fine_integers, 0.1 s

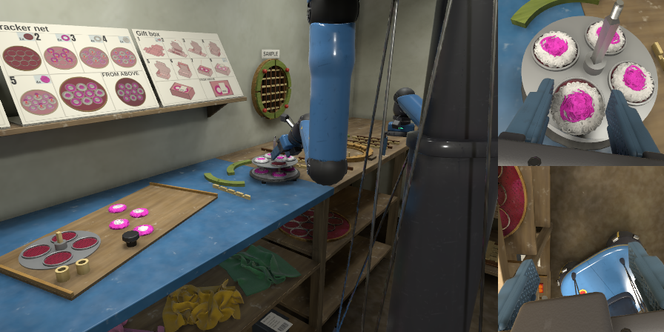R 572 -187 857, 0 0 -100, -42 -91 0, 94. L 512 290 875, 67 36 -64, 47 -88 0, 55. Base. Camera -789 405 1233, 95 1 -30, 0 -100 -1
57165,-18736,85731,-30644,6791,-54,9400,51172,29025,87514,-25940,-6471,-12048,5460,0,0,0

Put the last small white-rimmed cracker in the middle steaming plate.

57193,-18715,85710,-30646,6791,-45,9400,52155,29533,86251,-25920,-6477,-12101,5171,9,1,-1
